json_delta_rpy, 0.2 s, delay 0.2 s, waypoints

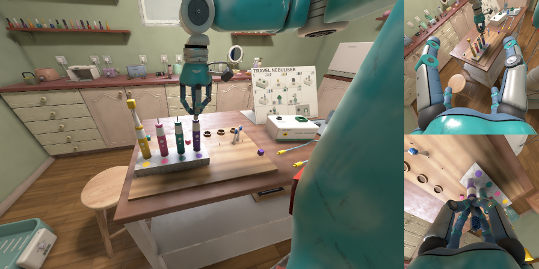R 393 -337 192, 1 2 -100, 61 79 2, 6, tips 0 -8 123, 10 0 123, 0 12 124, -9 0 123. L 398 173 420, 14 -91 -40, -86 -31 40, 126, tips 0 73 123, 73 0 123, 0 -73 123, -73 0 123. Base. Head -49 33. Camera 135 -67 349, 55 -63 -55, -75 -66 0

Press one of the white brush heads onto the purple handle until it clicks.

{"right": {"position": {"x": 1.0, "y": -0.7, "z": 0.1}, "rotation": {"roll": 0.0, "pitch": 0.3, "yaw": -0.1}, "grip": 0.14, "thumb": {"thumb_x": 0.0, "thumb_y": -8.0, "thumb_z": -0.5}, "index": {"index_x": 7.0, "index_y": 0.0, "index_z": -0.5}, "middle": {"middle_x": 0.0, "middle_y": 6.6, "middle_z": -0.4}, "ring": {"ring_x": -7.0, "ring_y": 0.0, "ring_z": -0.5}}, "left": {"position": {"x": 0.3, "y": 0.7, "z": -0.4}}, "base": {"forward": -1.0, "left": 0.1, "turn_left": -0.1}, "head": {"pan": 0.2, "tilt": -0.1}}
